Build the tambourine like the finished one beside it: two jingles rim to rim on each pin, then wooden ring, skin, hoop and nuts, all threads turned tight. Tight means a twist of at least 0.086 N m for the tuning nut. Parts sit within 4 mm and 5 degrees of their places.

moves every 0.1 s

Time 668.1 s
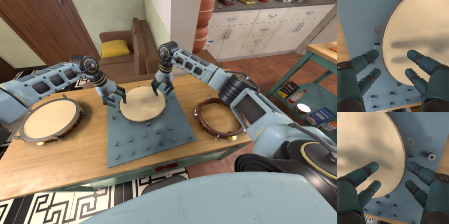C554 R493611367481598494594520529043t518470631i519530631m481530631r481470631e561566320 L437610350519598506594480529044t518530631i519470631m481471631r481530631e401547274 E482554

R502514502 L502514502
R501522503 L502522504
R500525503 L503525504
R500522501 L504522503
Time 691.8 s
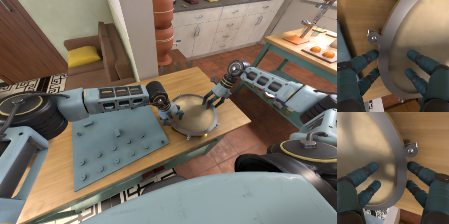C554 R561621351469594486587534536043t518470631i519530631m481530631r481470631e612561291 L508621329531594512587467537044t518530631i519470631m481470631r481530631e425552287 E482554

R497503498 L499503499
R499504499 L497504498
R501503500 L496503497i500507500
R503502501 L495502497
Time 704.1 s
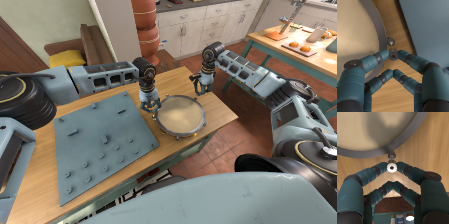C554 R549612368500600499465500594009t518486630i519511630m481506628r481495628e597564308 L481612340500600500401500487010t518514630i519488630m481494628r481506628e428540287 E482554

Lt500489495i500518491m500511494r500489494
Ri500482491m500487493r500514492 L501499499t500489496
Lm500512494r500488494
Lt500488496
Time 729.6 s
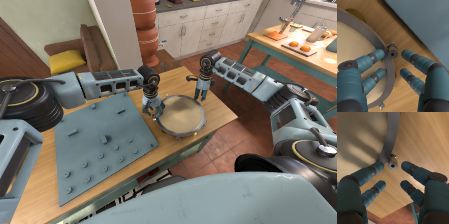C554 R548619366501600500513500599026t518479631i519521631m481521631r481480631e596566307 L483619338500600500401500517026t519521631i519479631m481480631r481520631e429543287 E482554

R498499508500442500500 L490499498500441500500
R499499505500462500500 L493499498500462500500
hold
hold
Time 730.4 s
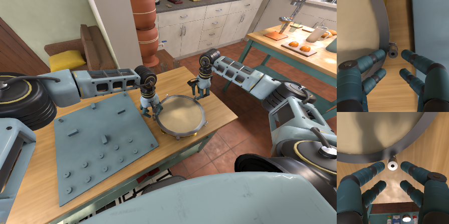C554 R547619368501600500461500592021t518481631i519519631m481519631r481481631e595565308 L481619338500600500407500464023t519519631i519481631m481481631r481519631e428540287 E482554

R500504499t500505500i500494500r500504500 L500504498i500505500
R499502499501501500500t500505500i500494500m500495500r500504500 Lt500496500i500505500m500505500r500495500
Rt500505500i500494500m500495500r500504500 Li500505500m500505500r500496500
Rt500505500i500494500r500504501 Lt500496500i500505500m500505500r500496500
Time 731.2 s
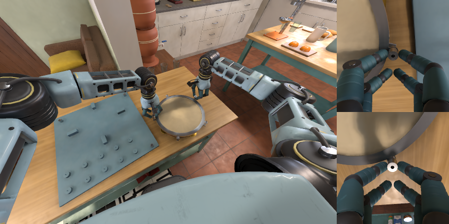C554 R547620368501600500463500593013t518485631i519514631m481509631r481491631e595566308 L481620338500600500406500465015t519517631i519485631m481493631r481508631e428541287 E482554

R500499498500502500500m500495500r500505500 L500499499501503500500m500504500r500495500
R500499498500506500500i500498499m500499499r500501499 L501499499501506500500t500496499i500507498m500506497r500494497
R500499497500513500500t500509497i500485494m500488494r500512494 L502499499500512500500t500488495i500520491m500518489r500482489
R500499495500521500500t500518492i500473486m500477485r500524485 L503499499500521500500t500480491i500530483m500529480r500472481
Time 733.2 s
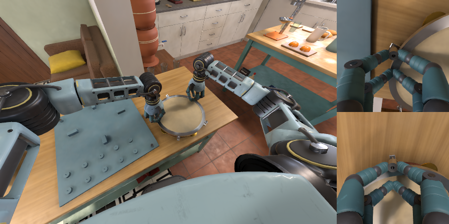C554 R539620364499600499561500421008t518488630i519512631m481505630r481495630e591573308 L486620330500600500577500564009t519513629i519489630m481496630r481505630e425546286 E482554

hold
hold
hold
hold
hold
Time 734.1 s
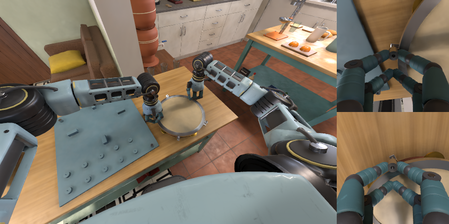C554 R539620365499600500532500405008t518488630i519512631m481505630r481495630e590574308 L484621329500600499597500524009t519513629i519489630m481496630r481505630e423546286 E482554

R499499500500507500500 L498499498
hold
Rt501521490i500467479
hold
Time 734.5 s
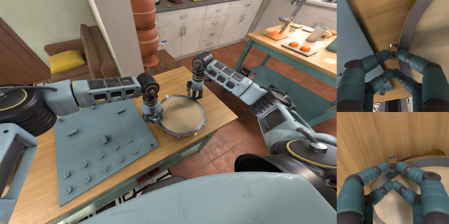C554 R538621365499600499529500404008t518488630i519512631m481505630r481495630e590574308 L483621329500600499598500519009t519513629i519489630m481496630r481505630e423546286 E482554

R499498500500507500500 L498499498501513500500
R499499502500521500500 L494499499501534500500
R499499503500526499500 L493499499500542500500t499481491i501530482m500530479
R499499502500520499500 L494499499500532500500i501530482
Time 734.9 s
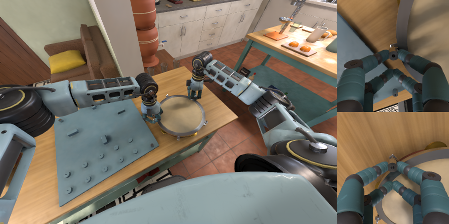C554 R538620366499600499510499400008t519487630i519512631m481505630r481495630e589575308 L482621329500600500599500487009t519513629i519489630m481496630r481505630e422546286 E482554

L496499499500517500500i501530482
R500499499501504500500 L498499498i501530482
Li501530482
Li501530482
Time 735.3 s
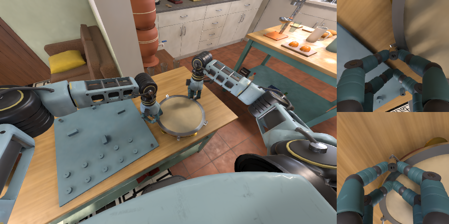C554 R538621366499600500504500400008t519488630i519512631m481505630r481495630e588575309 L482621329500600500598500478009t519513630i519489630m481496630r481505630e421547285 E482554

Li501530482
R500498499500502500500 L499499499500504500500i502530482
R500498501500513500500 L496499500500522500500i502530482
R500499503500524500500 L493499501500540500500i502530482
R500499503500523500500 L494499501500538499500i502530482
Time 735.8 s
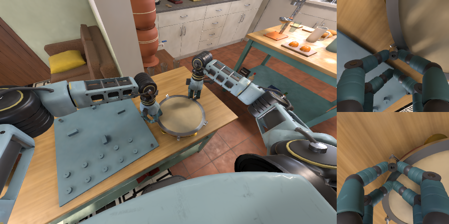C554 R538620367499600500493500400008t519488630i519512631m481505630r481495630e588575309 L481620329499600500592500460009t519513630i519489630m481496630r481505630e421547285 E482554

R500499501500515500500 Li502530482
L498499499500510500500i502530481
Li502530481
Li502530481
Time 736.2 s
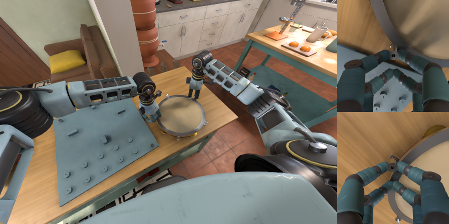C554 R539621367499600500480499402008t519488630i519512631m481505630r481495630e588575309 L480621329500600500582500442009t519513629i519489630m481496630r481505630e420547285 E482554

Li502530481
R499499500500506500500 L498499499500509500500i502530481
R500499501500517500500 L497499501500522499500i502530481
R500498502500522500500 L496499502500527499500i502530481
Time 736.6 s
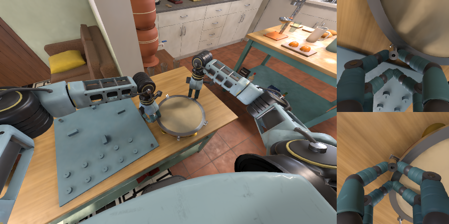C554 R538620368499600500474499403008t519488630i519512631m481505630r481495630e587575309 L480621330499600499576500436009t519513629i519489630m481496630r481505630e420547285 E482554

L497499501501521500500i502530481
R500499500501509499500 L498499500501511500500i502530481
Li502530481
Li502530481
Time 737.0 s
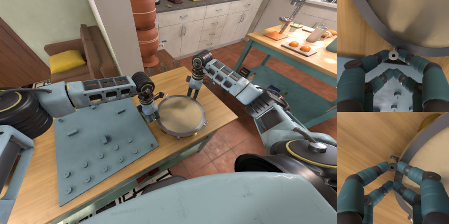C554 R539620368499600500461500408008t519487630i519512631m481505630r481495630e587576309 L479621330500600500564500423009t519513629i519489630m481496630r481505630e420547285 E482554

Li502530481
R500499499500502500500 L499499499500502500500i502530481
R500498500500510500500 L498499500500511500500i502530481
R501498502500518500500 L498499501500519500500i502530481
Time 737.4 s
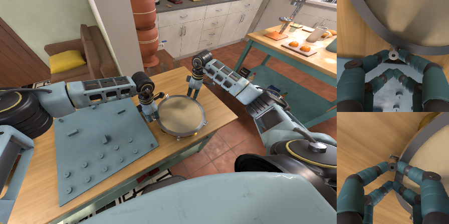C554 R539620369499600500456500410008t519488630i519512631m481505630r481495630e587576309 L479621331500600500559500419009t519513629i519489630m481496630r481505630e420548285 E482554

R501499501500517500500 L498499501500518500500i502530481
Li502530481
R500499499500505500500 Li502530481
Li502530481
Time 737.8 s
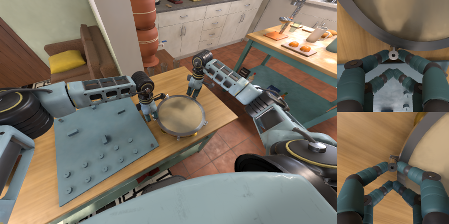C554 R539621369499600500445500417008t519487630i519512631m481505630r481495630e586576309 L479621331499600500549500413009t519513629i519489630m481496630r481505630e420548285 E482554

Li502530481
Li503530481
R500498499500505500500 L499499499500505500500i503530481
R501498501500513500500 L498499500500512500500i503530481
R501499501500516500500 L498499500500514500500i503530481
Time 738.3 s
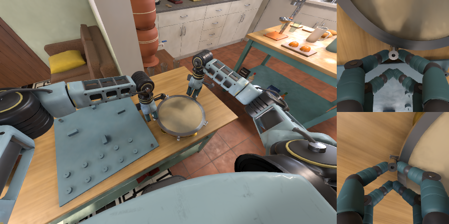C554 R539620369499600500443499418008t519488630i519512631m481505630r481495630e586576309 L479621331499600500547500411009t519513629i519489630m481496630r481505630e420548285 E482554

L498499500500511499500i503530481
Li503531481
R500498499501503500500 Li503531481
Li503530481
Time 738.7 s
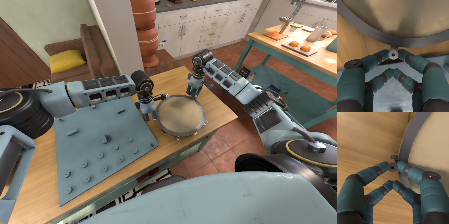C554 R540620370499600500433499426008t518487630i519512631m481505630r481495630e586577309 L478621332500600500537500407009t520513630i519489630m481496630r481505630e420548285 E482554

Li503530481
R499499499 Li503530481
R499499499500501499500 Li503530481
R500499500500508499500 Li503530481
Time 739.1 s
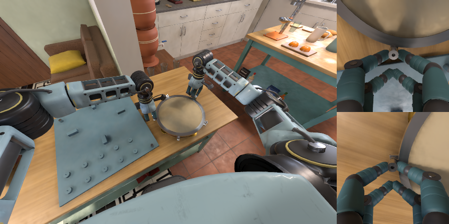C554 R540620370499600500432500427008t518487630i519512631m481505630r481495630e586577309 L478621332500600500536500407009t520513630i519489630m481496630r481505630e420548285 E482554

R501499501500514500500 Li503531481
R501498500500514500500 Li503530481
Li503530481
R500499499 Li503530481
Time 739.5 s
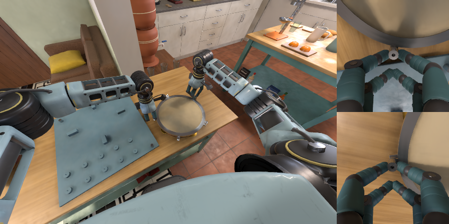C554 R540620370499600500424500435008t518487630i519512631m481505630r481495630e586577309 L478621332500600500537500407009t520513629i519489630m481496630r481505630e420548285 E482554

Li503531481
Li503531481
Li504531481
Rt500511495i500482491m500484491r500516491 Lt499490496i502517492m500516491r500484491
Rt500499500i500499500m500501500r500501500 Lt500499500i500500499m500501500r500501500
R500498499t500498500i500502500m500502500r500498500 Lt500502500i500498500m500498500r500502500
Rt500496500i500504500m500504500r500496500 Lt500504500i500496500m500496500r500504500
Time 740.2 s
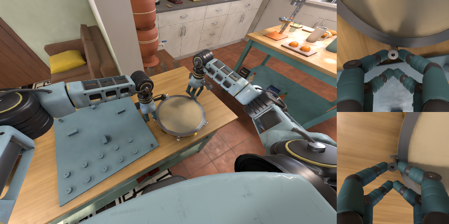C554 R540620370499600500423500436012t518485631i519514631m481507630r481493630e586577309 L478620332500600500536500407012t520515630i519486630m481494631r481508630e420548285 E482554

Rt500490500i500510499m500513500r500486500 Lt500510500i500491500m500485500r500513500
Rt500489500i500510499m500514500r500486500 Lt499511500i500490500m500485500r500514500
Rt500495501i500506500m500512501r500488501 Lt499506501i500493501
Rm500507501 Lt499500501m500493500r500506500
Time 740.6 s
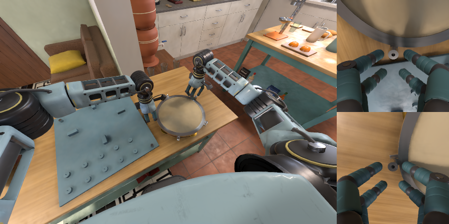C554 R540620370499600500423500436031t518475631i519523631m481519630r481480630e586577309 L478620332500600500536500407031t519525630i519478631m481480631r481520631e420548285 E482554

R499497498 L500497498
R499493498r500498500 L499492498500499500500
R497488496500495500500 L495486496500493500500e496488498
R493482492500486500500 L488481492500482500500e489484495
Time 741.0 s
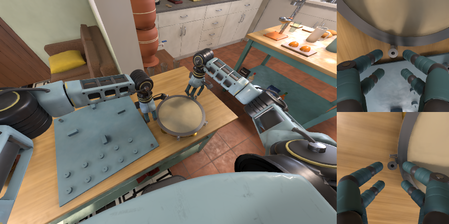C554 R540619370499600500423500436030t518477632i519523631m481522631r481478631e586576309 L478619332500600500537500407031t518523631i519476631m481477631r481522631e419547285 E482554

R486481485500473500500 L477481486500467500500e477484489
R478484476500459500500 L464486480500452500500e466489483
R472489469500449500500 L455491476500442500500e459491477
R469494463500443500500e502493502 L450496474500436500500e458493473
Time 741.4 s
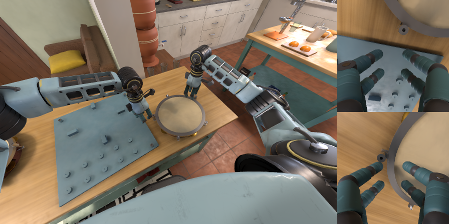C554 R534614364499600500454500411030t518477632i519523631m481522631r481477631e586575310 L468614327500600500575500433030t518523631i519476631m481477631r481522631e409542280 E482554

R468497461500440500500 L449498475499433500500e460494471
R470499459500439500500 L450500476499432500500e462496469
R471500459499438500500 L450500478499432500500e465497468
R472500460499438500500 L449500480499432501500e468497467
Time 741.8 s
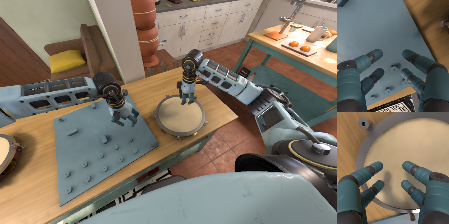C554 R524613352500600500520501402030t518477632i519523631m481522631r481477631e587574310 L452613320501600500600499502030t518523631i519476631m481477631r481522631e396540270 E482554

R474500461499438500500 L449500482499433501500e471497466
R476500461499438500500 L449500484499433501500
R477499462499438500500 L448499486500433500500
R478499464500438500500e493493506 L446499487500433500500
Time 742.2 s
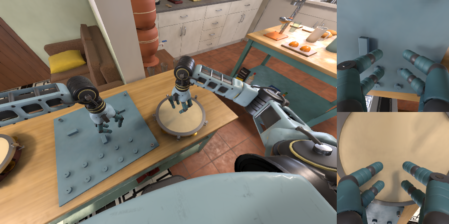C554 R516613340500600500578500438030t518477632i519523631m481522631r481477631e585574311 L435613315501600500571500570030t518523631i519476631m481477631r481522631e386539258 E482554

R479499466500439500500e492488508 L444499488500432500500
R480499467499439500500 L443500489499432500500
R480500469499439500500 L441500490499432501500
R480500471499438500500 L439500490499433501500
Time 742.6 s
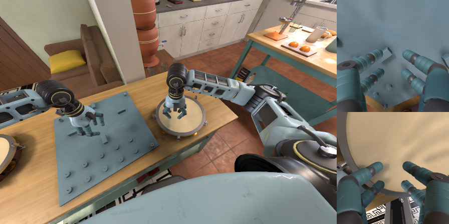C554 R509613329501600500600499502030t518477632i519523631m481522631r481477631e582571314 L417613312501600500503500600030t518523631i519476631m481477631r481522631e380541246 E482554

R479499473499438501500 L437500489500433501500
R479499474500438501500 L436500488500433501500e491504470
R478499475500438500500 L434499487500433501500e493502472
R477499477500438500500 L433499486500433500500e495501477
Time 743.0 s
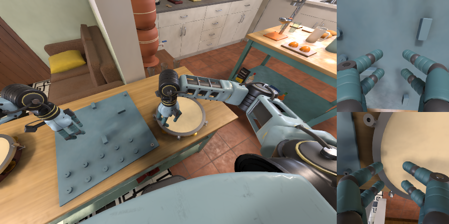C554 R502613321501600500575499566030t518477632i519523631m481522631r481477631e577570316 L396613309501600500433500574030t518523631i519476631m481477631r481522631e376542236 E482554

R476500478500438500500 L432499485500433500500e496503479
R475500478499438500500 L432499484500433500500
R473500479499438501500 L431500481499433501500
R471499479499437501500 L430499479499433501500
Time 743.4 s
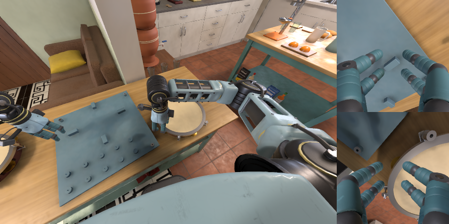C554 R493613314501600500515500599030t518477632i519523631m481522631r481477631e568569319 L374613304501600501400501508030t518523631i519476631m481477631r481522631e375543228 E482554

R469499479500437501500 L430499477499433501500
R468499479500438501500 L431499475500433501500
R467500479500439500500 L433499474500434501500
R467500479500441500500 L436499474500435501500
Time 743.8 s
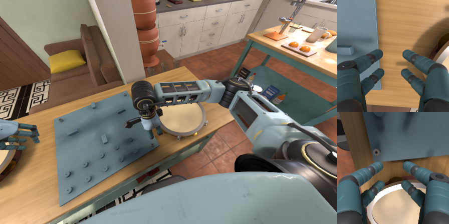C554 R484613309500600500455500589030t518477632i519523631m481522631r481477631e557567321 L353613298501600500416501445030t518523631i519476631m481477631r481522631e375545225 E482554

R471500481500449500500 L444499476499443501500
R478499485500461501500 L457499480499455501500
R486499490500475501500 L473498487500470502500
R494499494500486501500 L487498493500484502500
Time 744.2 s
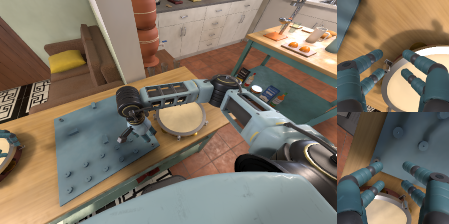C554 R474613303500600501414500551030t518477632i519523631m481522631r481477631e549565321 L335613290501600500466500406030t518523631i519476631m481477631r481522631e375546226 E482554

hold
hold
hold
hold
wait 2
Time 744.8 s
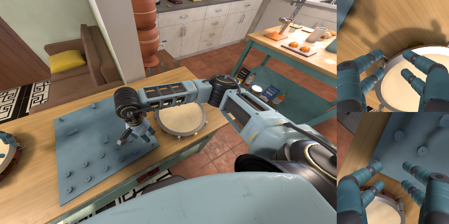C554 R473613302500600501411500546030t518477632i519523631m481522631r481477631e548565321 L333613290500600500472500404030t518523631i519476631m481477631r481522631e375546226 E482554

R503500500 L503498500
hold
hold
hold
hold
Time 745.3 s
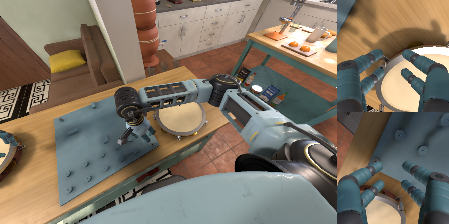C554 R474613303500600501411500546030t518477632i519523631m481522631r481477631e548565321 L333613290499600500472500404030t518523631i519476631m481477631r481522631e375546226 E482554

B500501497
B498505485
B497512468
B496518452
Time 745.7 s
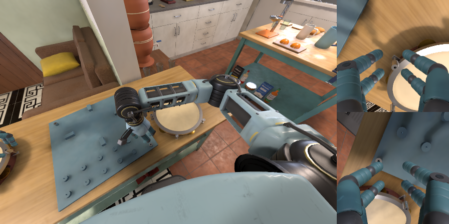C554 R473613302500600501411499546030t518477632i519523631m481522631r481477631e546565322 L333613290499600500472500404030t518523631i519476631m481477631r481522631e375546224 E482554

B495522442
B494524436
B494525435
B495523439
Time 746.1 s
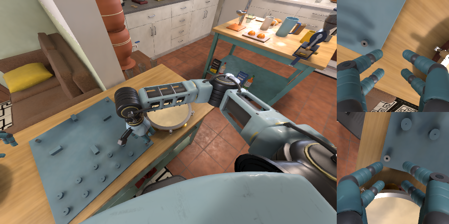C554 R474613303500600501411500546030t518477632i519523631m481522631r481477631e547565323 L333613290500600500472500404030t518523631i519476631m481477631r481522631e376546224 E482554

B496519450
L502499500 B497513464
B498507481
hold
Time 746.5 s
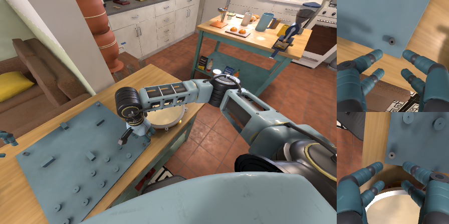C554 R474613303500600501411500546030t518477632i519523631m481522631r481477631e549565321 L334613290500600500472500404030t518523631i519476631m481477631r481522631e376546226 E482554

hold
hold
hold
R501501499 L501501499
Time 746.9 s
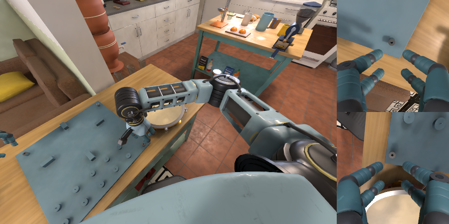C554 R474613303500600501411500546030t518477632i519523631m481522631r481477631e548565321 L333613290500600500472500404030t518523631i519476631m481477631r481522631e375546226 E482554

R501511500 L502510500
R502522500499500500500 L503520500
R502527501 L503526501
R502526500 L502525500
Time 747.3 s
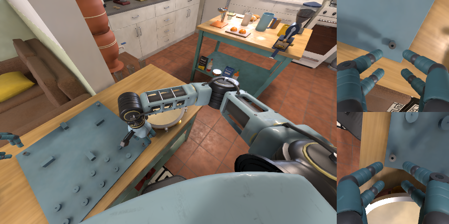C554 R474619303500600500411500546030t518477632i519523631m481522631r481477631e548567320 L334619291500600500472500404030t518523631i519476631m481477631r481522631e375547227 E482554

R501517500 L502517500
hold
L502502499
hold
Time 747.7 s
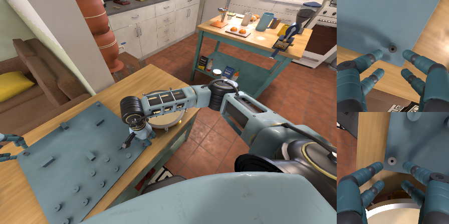C554 R474623303500600500411500546030t518477632i519523631m481522631r481477631e549569320 L334623291500600500472500404030t518523631i519476631m481477631r481522631e375548228 E482554

hold
R502506500 L501505499500500499500
R502513500 L502511500
R502518500 L502517500
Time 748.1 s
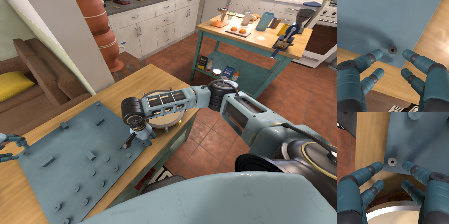C554 R474624303500600500411500546030t518477632i519523631m481522631r481477631e549570320 L334624291500600500472500404030t518523631i519476631m481477631r481522631e375549229 E482554

R502518500 L502518500
R502513499 L501513499
R501507499
hold
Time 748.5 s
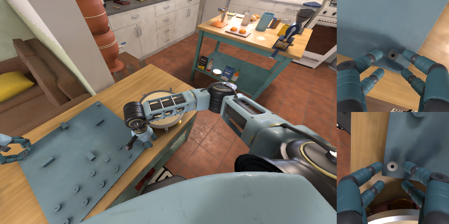C554 R474629303500600500411500546030t518477632i519523631m481522631r481477631e549572319 L334629291501600500472500404030t518523631i519476631m481477631r481522631e376550231 E482554

hold
hold
Rt500506499i500494500m500494500r500505500 Lt500494500i500507499m500505500r500495500
Ri500489500m500490500r500511500 Lt500497500i500504499m500502500r500498500
Rt500506500m500495500 Lt500491497i500515495m500514496r500487496
